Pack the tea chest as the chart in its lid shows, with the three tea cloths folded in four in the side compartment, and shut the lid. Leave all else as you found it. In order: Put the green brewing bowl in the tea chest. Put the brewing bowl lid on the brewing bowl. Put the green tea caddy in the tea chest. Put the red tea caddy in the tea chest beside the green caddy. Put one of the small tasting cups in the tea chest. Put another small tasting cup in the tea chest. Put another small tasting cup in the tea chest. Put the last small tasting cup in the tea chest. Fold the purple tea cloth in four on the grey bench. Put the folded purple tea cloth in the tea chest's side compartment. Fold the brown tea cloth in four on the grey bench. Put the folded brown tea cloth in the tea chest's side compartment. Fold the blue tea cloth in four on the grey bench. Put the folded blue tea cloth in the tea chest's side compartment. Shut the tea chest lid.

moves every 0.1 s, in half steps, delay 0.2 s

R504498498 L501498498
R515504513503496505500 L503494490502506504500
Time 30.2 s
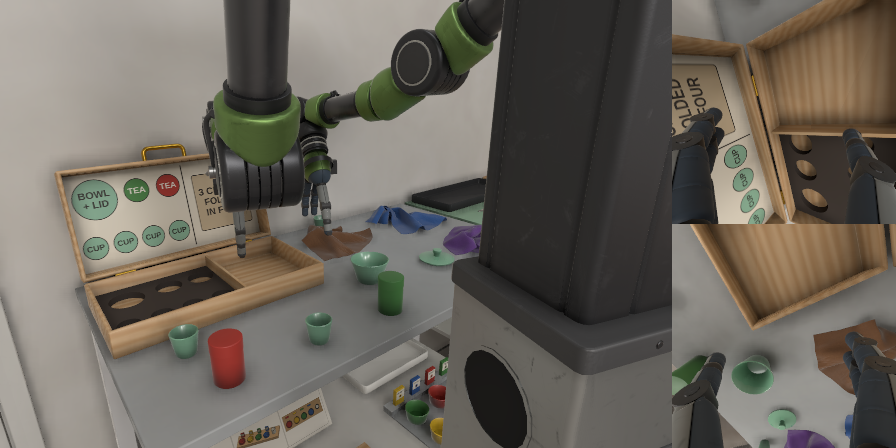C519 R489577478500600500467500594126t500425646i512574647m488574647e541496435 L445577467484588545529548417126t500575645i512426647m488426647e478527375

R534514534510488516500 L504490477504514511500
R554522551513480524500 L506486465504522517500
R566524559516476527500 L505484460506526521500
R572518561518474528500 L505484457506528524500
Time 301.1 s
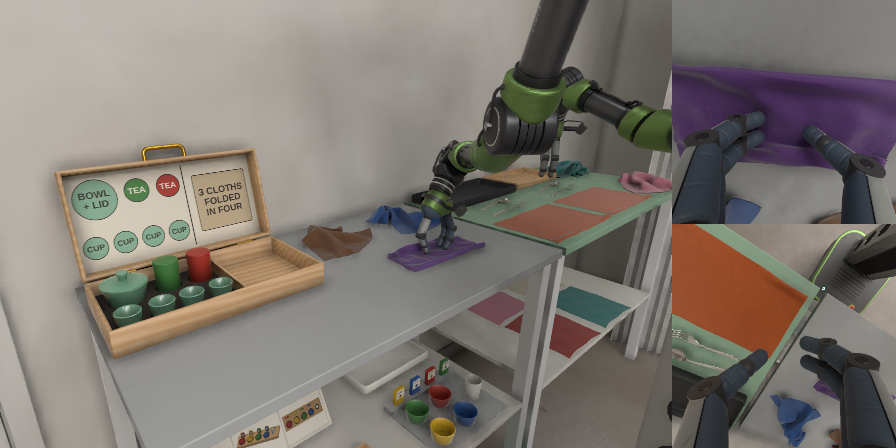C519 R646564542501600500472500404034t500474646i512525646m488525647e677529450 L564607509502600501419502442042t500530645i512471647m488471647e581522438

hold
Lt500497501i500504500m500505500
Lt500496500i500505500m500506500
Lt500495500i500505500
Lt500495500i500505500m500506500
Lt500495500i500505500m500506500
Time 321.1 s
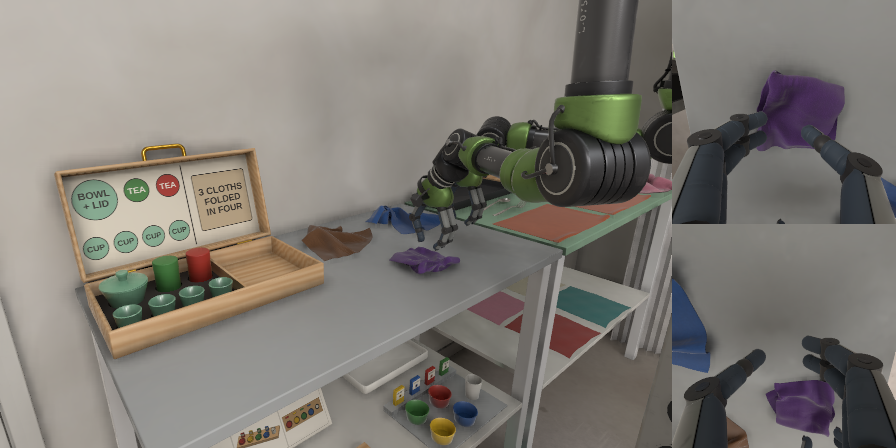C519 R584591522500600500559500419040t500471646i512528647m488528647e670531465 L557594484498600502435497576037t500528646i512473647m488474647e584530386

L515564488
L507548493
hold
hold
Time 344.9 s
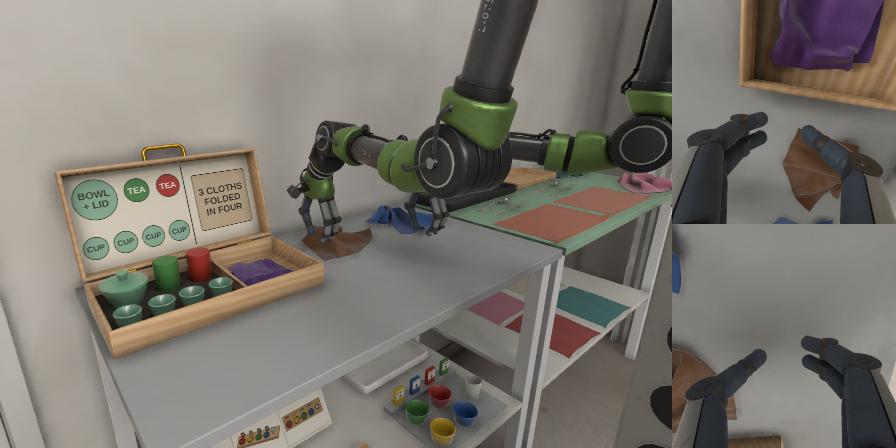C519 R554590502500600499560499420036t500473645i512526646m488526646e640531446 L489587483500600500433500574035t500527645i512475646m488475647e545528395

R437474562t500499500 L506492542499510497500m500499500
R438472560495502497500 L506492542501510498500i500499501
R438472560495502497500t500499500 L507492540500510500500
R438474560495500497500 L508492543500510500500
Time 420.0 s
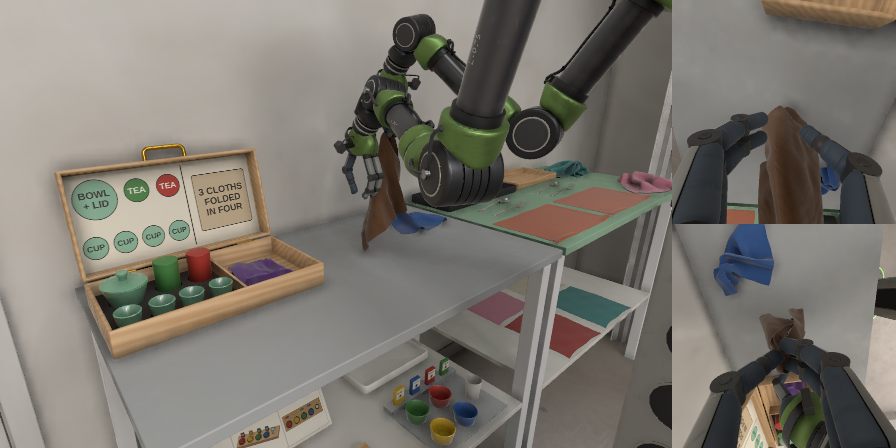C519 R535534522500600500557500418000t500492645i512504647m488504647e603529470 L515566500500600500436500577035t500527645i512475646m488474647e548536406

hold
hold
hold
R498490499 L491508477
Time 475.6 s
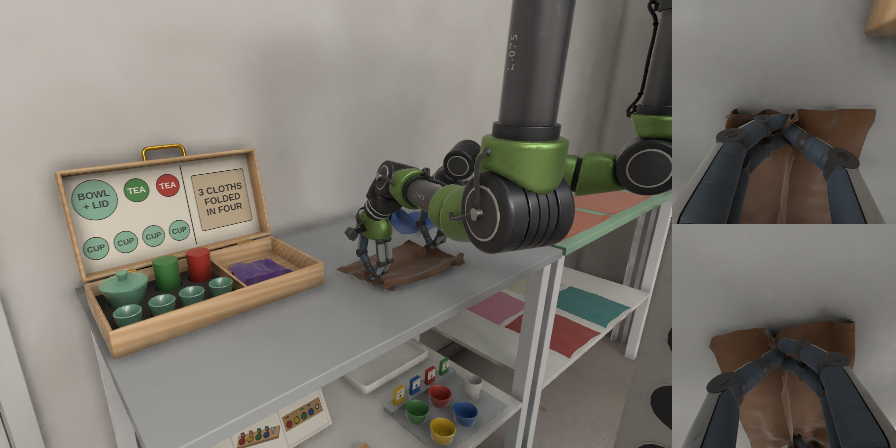C519 R561601504499600500562500422000t500491644i512502646m488503646e645541443 L521605469502600499436502577000t500508645i512495647m488497647e557541374

R499450502500502500500 L493430507502500501500
R497448505 L492430509
R496444507 L489430510501500503500
R494438510 L488430511
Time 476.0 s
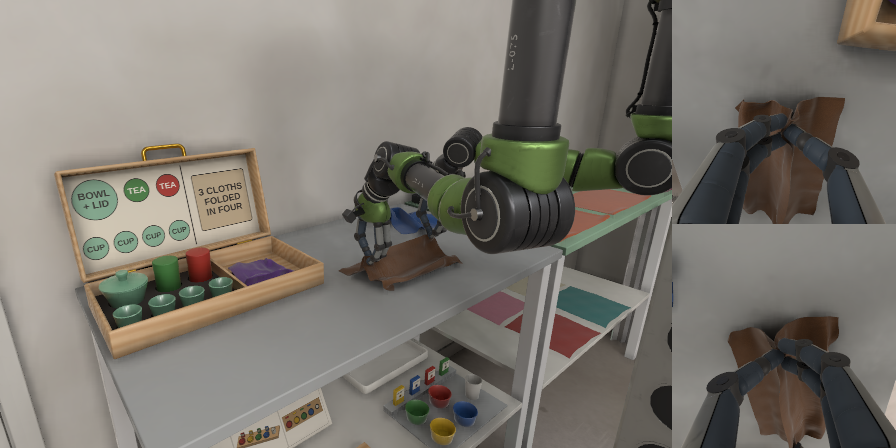C519 R561594504500600500562501421000t500491644i512502646m488503646e645541443 L520596470501600500437501577000t500508645i512495647m488497647e557541374

R490436512 L487432513
R488434516 L485432516
R483436522 L482436521
R480440528 L478440526
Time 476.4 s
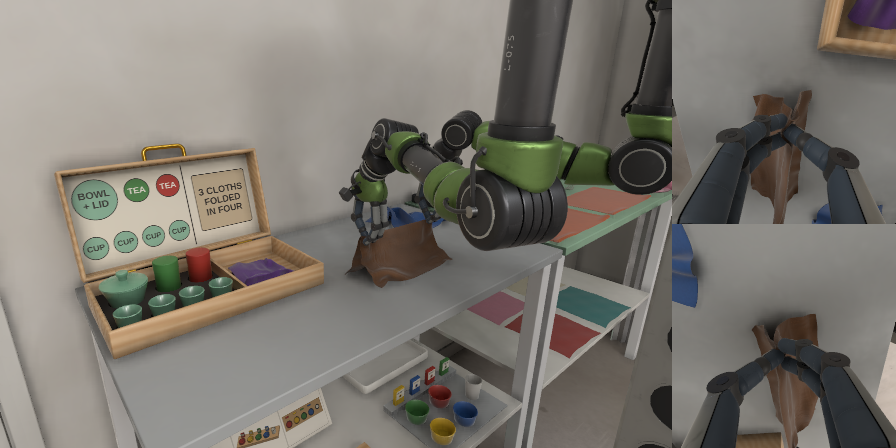C519 R560584506499600500561500421000t500491644i512502646m488503646e643541444 L518585472500600500437500577000t500508645i512495647m488497647e556541376

R473446535 L471448534
R468454539 L468454539
R465462544 L463462543
R461468549 L461468546
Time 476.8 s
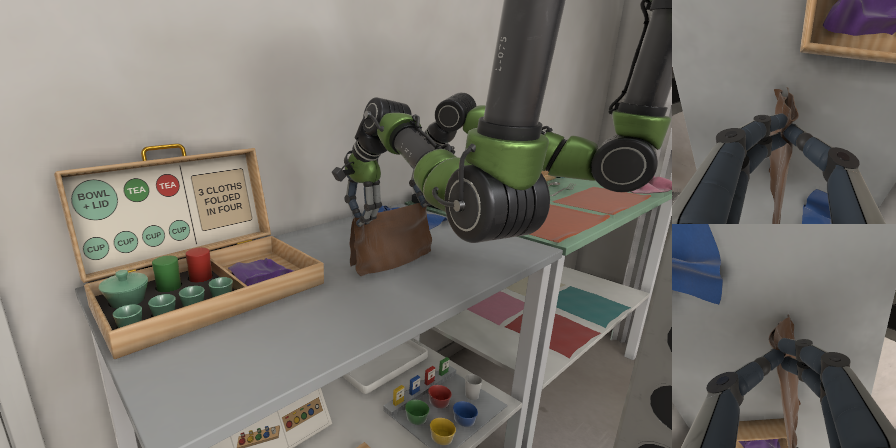C519 R556575510500600500561500421000t500491644i512502646m488503646e637541448 L514576476500600500437500577000t500508645i512495647m488497647e554541383

R460474551 L459474550
R459478550 L460478551
R459480550 L459478550
R461480546 L461480546
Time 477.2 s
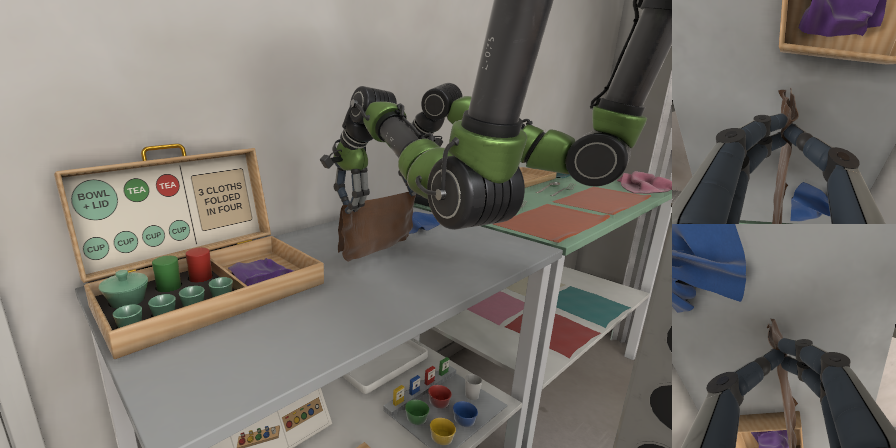C519 R549570519500600500561500421000t500491644i512502646m488503646e627539456 L507571485500600499437501577000t500508645i512495647m488497647e549539395

R473484535 L471484534
hold
hold
hold
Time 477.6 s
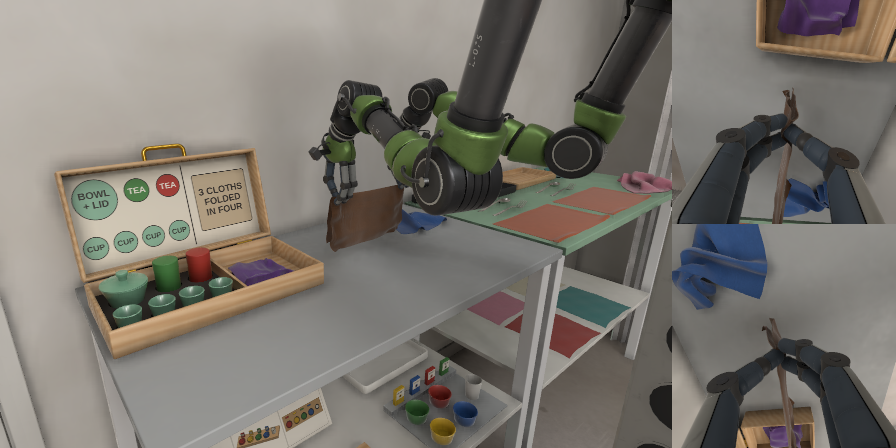C519 R544568525500600500561500421000t500491644i512502646m488503646e621537461 L501568491500600499437501577000t500508645i512495647m488497647e545537401

L501498498502500501500
hold
hold
hold
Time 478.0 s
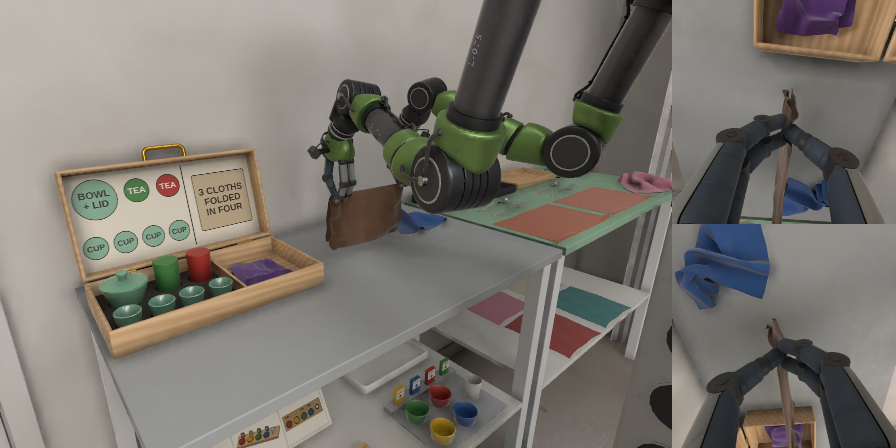C519 R544567526500600500561500421000t500491644i512503646m488503646e620537462 L501568492500600500437500577000t500508645i512495647m488497647e545537402

hold
hold
hold
L502498497
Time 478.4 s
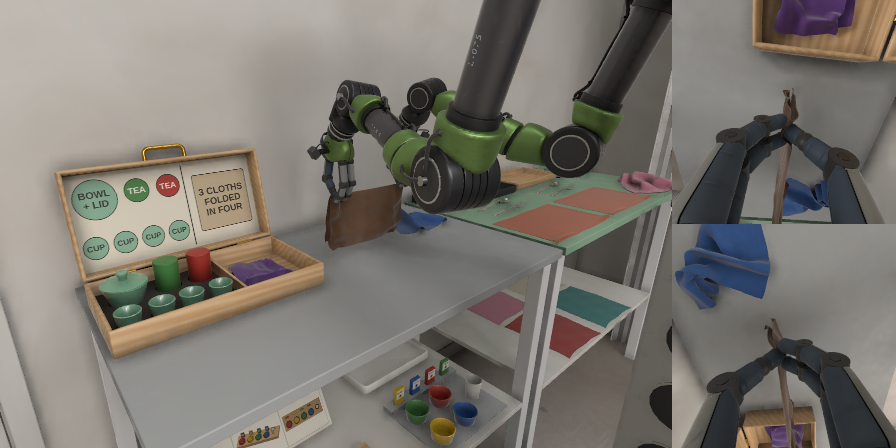C519 R544568526500600500561500421000t500491644i512503646m488503646e620537462 L501568492500600500437500577000t500508645i512495647m488497647e545537402

L504498498
hold
hold
R502498497
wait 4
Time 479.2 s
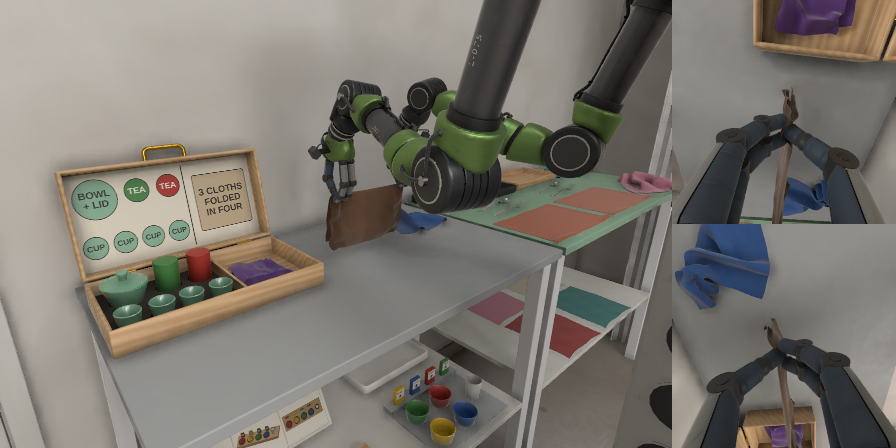C519 R544567526500600500561500421000t500491644i512503646m488503646e621537461 L501568492500600500437500577000t500508645i512495647m488497647e545537402

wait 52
R492504509 L493504507
R483510520 L484508518
R476514530501502498500 L476512530
R472514532 L471514534
R474516533 L471516534
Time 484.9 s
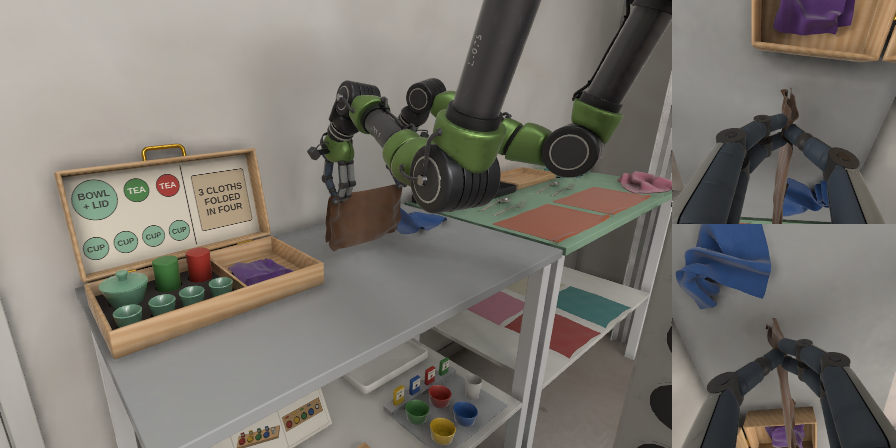C519 R543568527500600500561500421000t500492644i512503646m488504646e620536462 L500569493500600500437500577000t500508645i512495647m488497647e545536403

R472514532500500500500 L472516532
R475516532 L475516532
R477518528 L477518528
R486526517 L486526517
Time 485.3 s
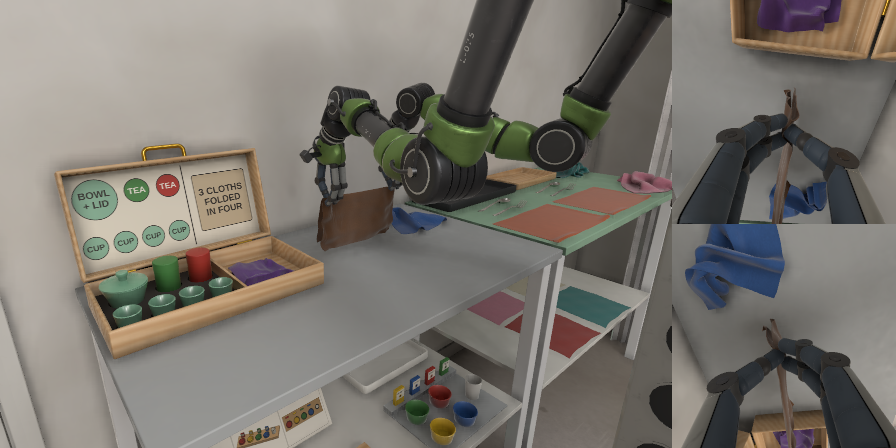C519 R538571532501600500561500421000t500492644i512503646m488504646e615534466 L496572499500600500437501577000t500508645i512495647m488497647e542534408

R497534505 L497532505
R508536491 L509534489
R517534480 L516532479
R524524470 L523522472
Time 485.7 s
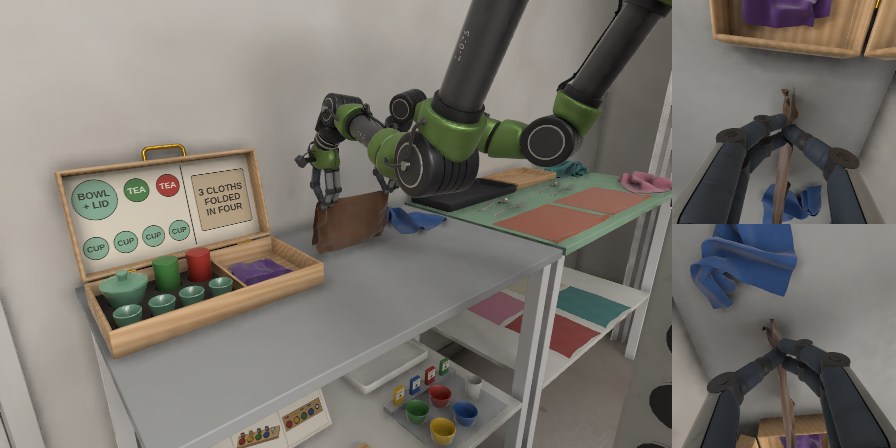C519 R535575536501600500561499421000t500492644i512503646m488504646e612533469 L493575502500600500437500577000t500508645i512495647m488497647e540533411

R527516465 L526514467
R529512462 L530510465
R529510462 L530508465
R529512462 L527512465
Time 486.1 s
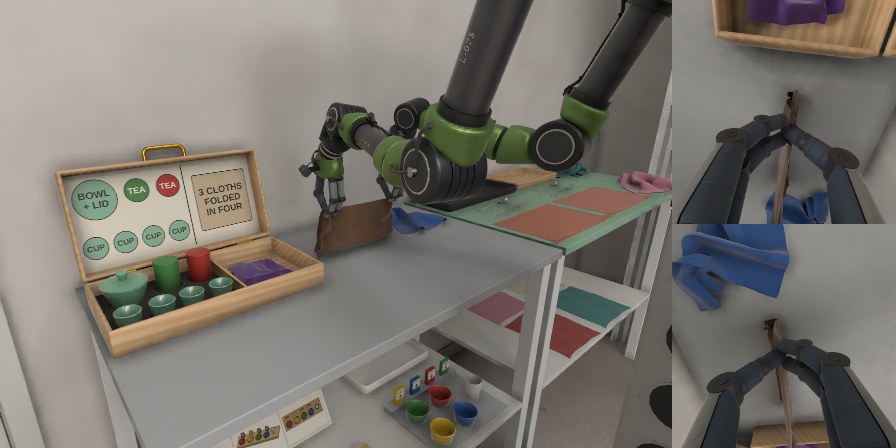C519 R538580533501600500561500421000t500492644i512503646m488504646e616535465 L496580499500600500437500577000t500508645i512495647m488497647e542535407

R528516463 L526514467
R526522467 L523520472
R525528468 L522526474
R523530472 L518530476
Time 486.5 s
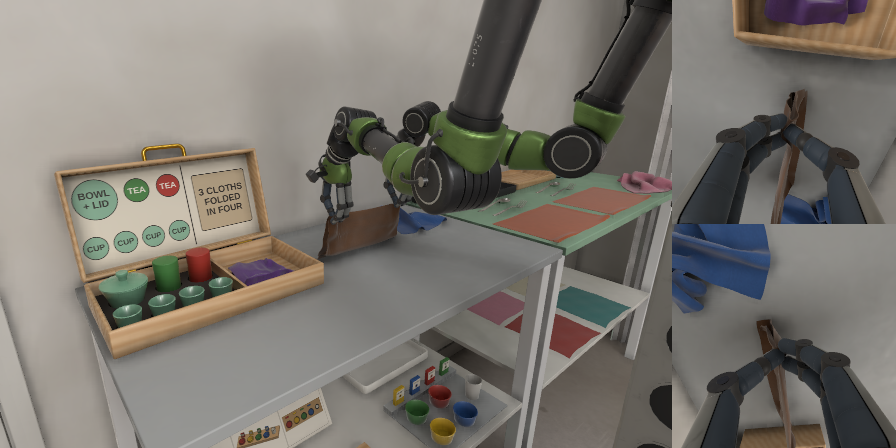C519 R542582527500600500561500421000t500492644i512503646m488504646e621537461 L500582493500600500437500577000t500508645i512495647m488497647e545537401

R523532472 L518534476
R522534474 L518534476
R522534474 L520534477
R522534474 L520534477
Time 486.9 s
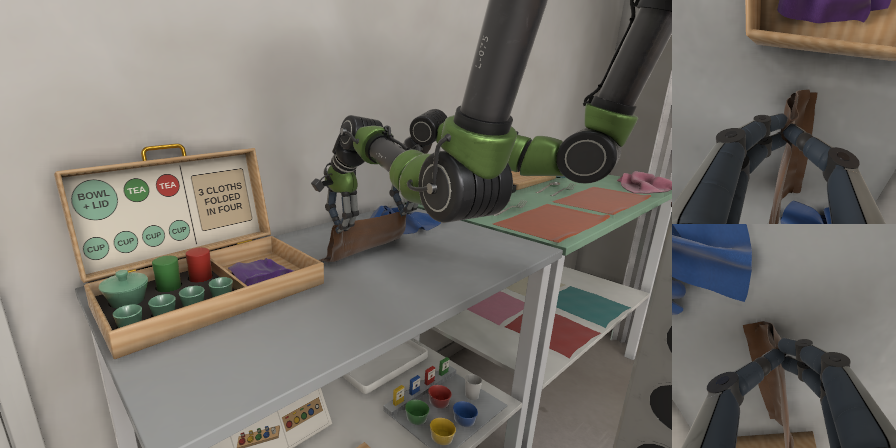C519 R546587522501600500561500421000t500492644i512503646m488504646e626539457 L503586489500600500437500577000t500508645i512495647m488497647e548538396

R522534474 L520534477
R522534474 L520534477
R523534472 L518534476
R523534472 L519534474
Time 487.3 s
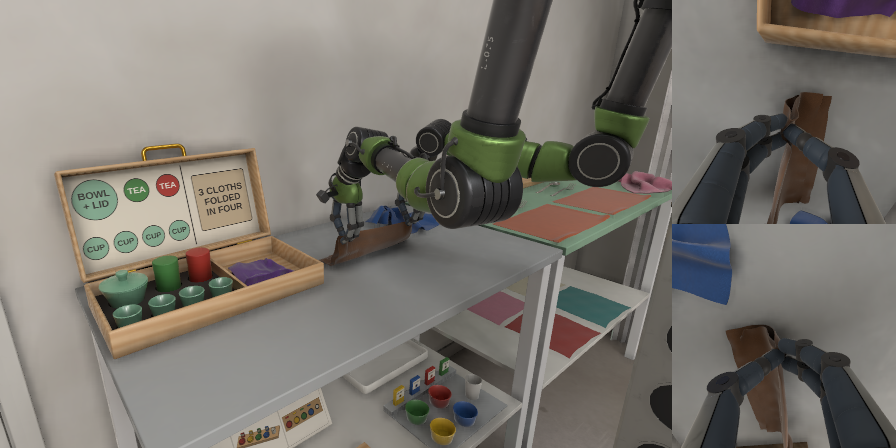C519 R549592518501600500561500421000t500492644i512503646m488504646e630540454 L506592486500600500437500577000t500508645i512495647m488497647e550539392

R523534472 L520534472
R523532472 L522532474
R523532472 L523532472
R524530470 L523530472
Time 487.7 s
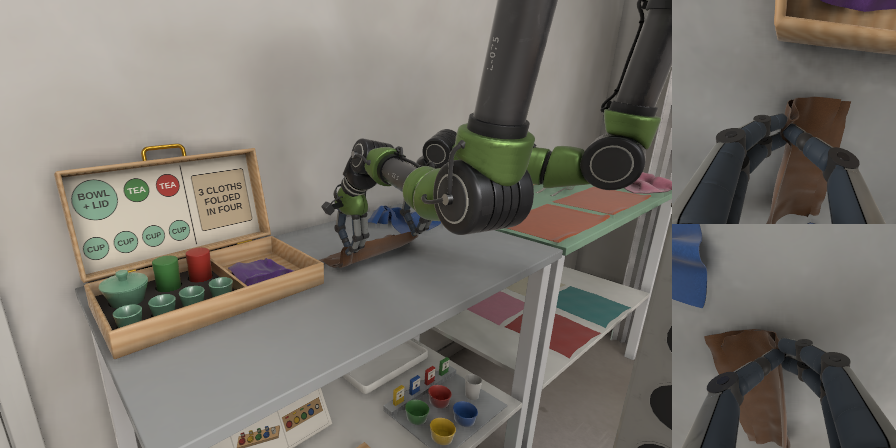C519 R553598514501600500561500421000t500492644i512503646m488504646e634540450 L509598482500600500437500577000t500508645i512495647m488497647e551540388

R523528472 L522528474
R517520478 L516520479
hold
hold
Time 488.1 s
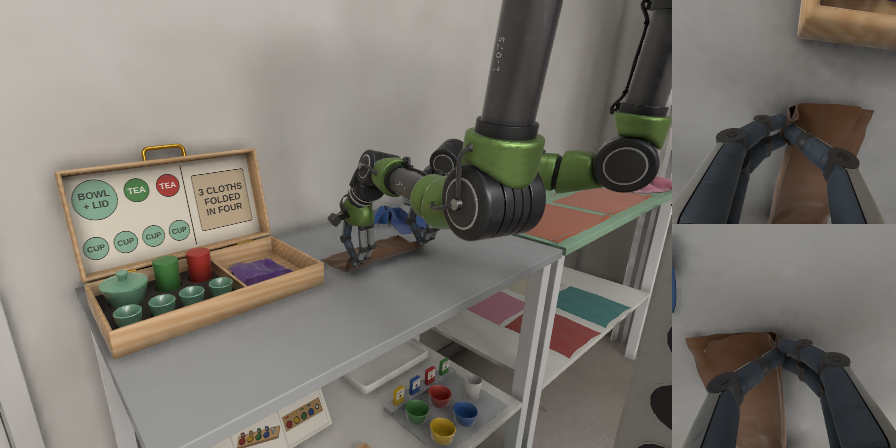C519 R556603509501600500561500421000t500492644i512503646m488504646e639541447 L512603478500600500437500577000t500508645i512495647m488497647e553541384

hold
hold
hold
R500500500506500506500 L500500500507500504500
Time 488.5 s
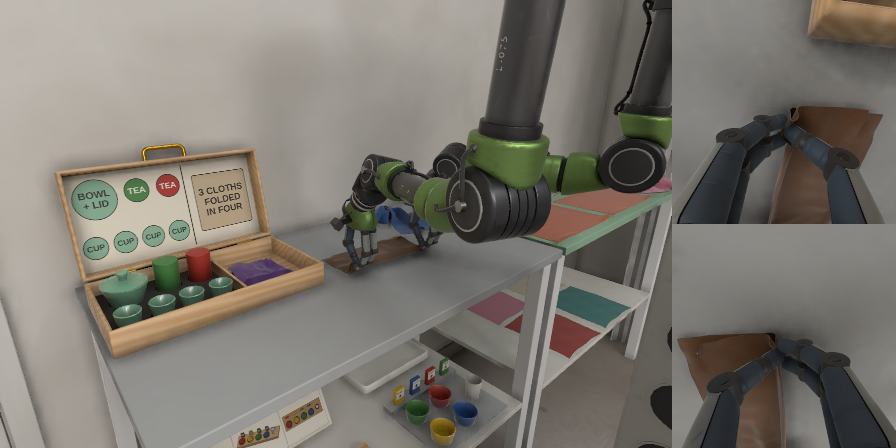C519 R557605508501600500561500421000t500492644i512503646m488504646e640541447 L513604477500600500437500577000t500508645i512495647m488497647e554541382

R498500503514500511500 L498500503515500510500
R497500505519500515500 L497500505519500515500
R496500507521500518500 L497500508521500516500
R497502505521500518500 L498500506522498517500
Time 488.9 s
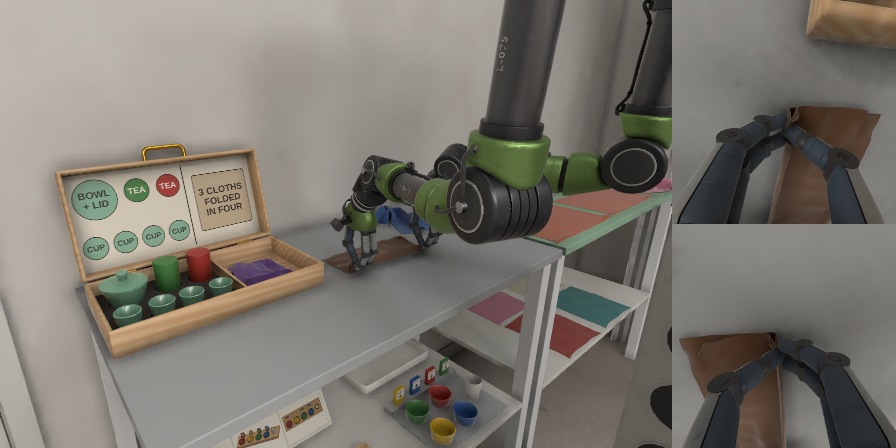C519 R557605508498600503561503421000t500492644i512503646m488504646e641541446 L513605477498600503437497577000t500508645i512495647m488497647e554541381

R494502506521500518500 L496502507522500517500
R494502506520500517500 L496502507522500517500
R496504507521500516500 L496502507521500518500
R496504507522500517500 L496502507521500518500
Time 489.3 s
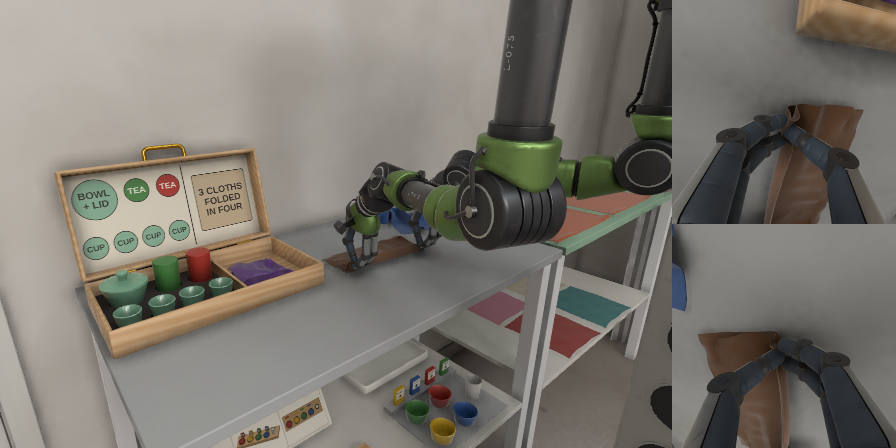C519 R556605510488598516559520422000t500492644i512503646m488504646e646541442 L512605479488598516437480575000t500508645i512495647m488497647e556541375

R497504505522500517500 L497502505521500516500
L498502503516500512500
R499500502509498508500
L500500500
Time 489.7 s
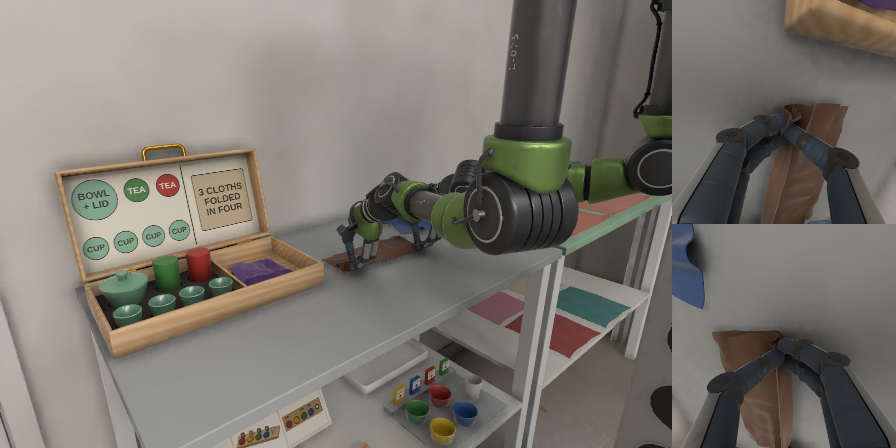C519 R555606512479594527557534425000t500492644i512503646m488504646e650541441 L510605480479594527440466572000t500508645i512495647m488497647e557541371

hold
hold
R501498498
R504498493 L504498493
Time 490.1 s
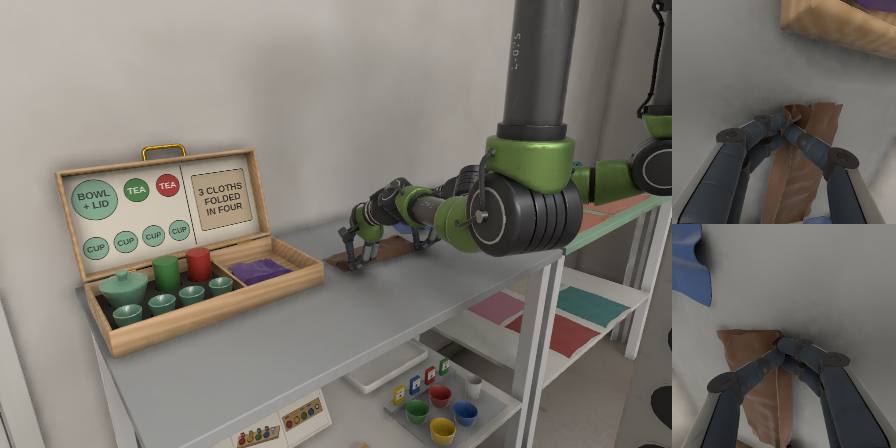C519 R555606512477593529557537426000t500492644i512503646m488504646e650541440 L510605481477593529441463571000t500508645i512495647m488497647e557541371

R510498488 L510498485
R514498483 L517498478
R517498480 L520498472
R518500479 L524500470
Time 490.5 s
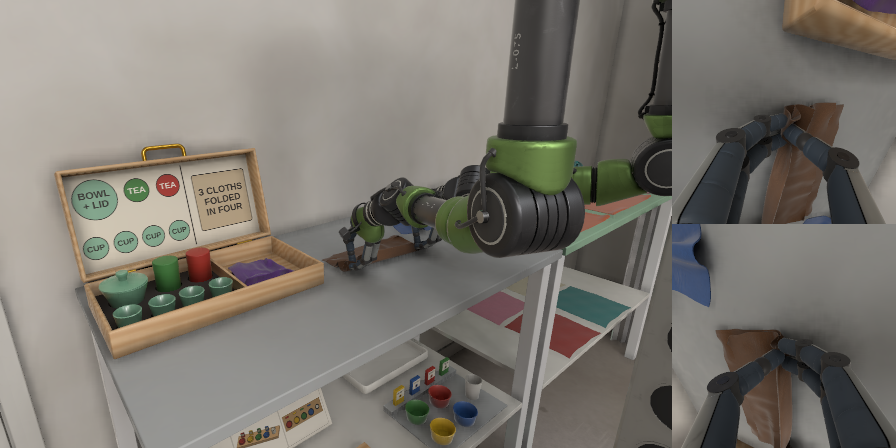C519 R555606511477593529557538427000t500492644i512503646m488504646e651540440 L511605480477593529441463571000t500508645i512495647m488497647e558541370

R518500479 L524500470
R515498481 L519500474
hold
L505498492
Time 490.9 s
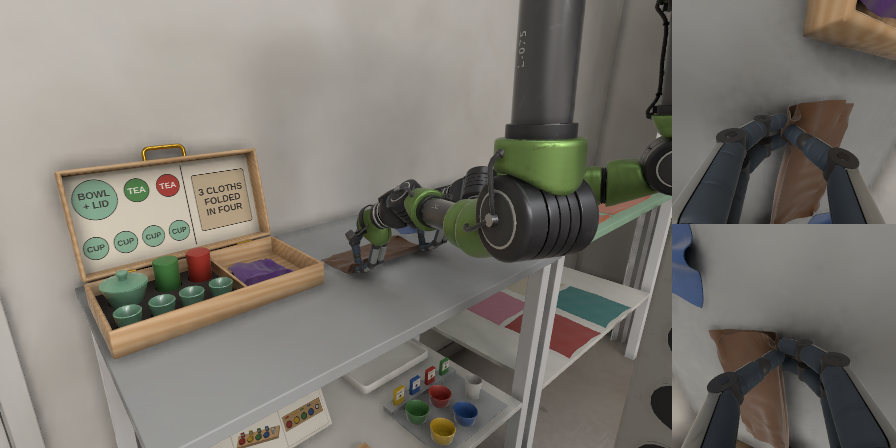C519 R558606508477593529557538427000t500492644i512503646m488504646e654540438 L515605475477593529441463571000t500508645i512495647m488497647e559540365

hold
hold
hold
hold
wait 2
